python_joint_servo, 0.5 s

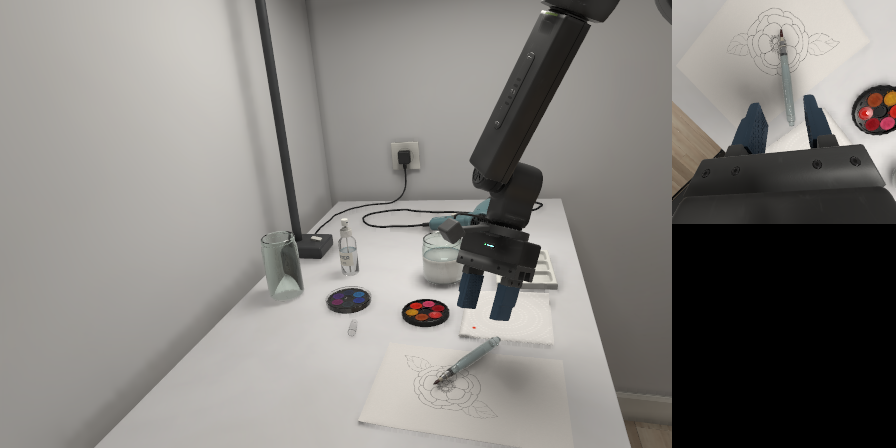R joints -4 36 117 67 24 64, 384 77 84, 24 39 -89, 85 -52 0, 44. Camera 346 717 457, 34 -88 -34, -94 -32 -12
arm.servo_j([-0.072, 0.635, 2.045, 1.170, 0.418, 1.113])
arm.gripper.move(0.044)

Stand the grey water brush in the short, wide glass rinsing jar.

arm.servo_j([-0.056, 0.668, 2.043, 1.247, 0.399, 1.051])
arm.gripper.move(0.031)
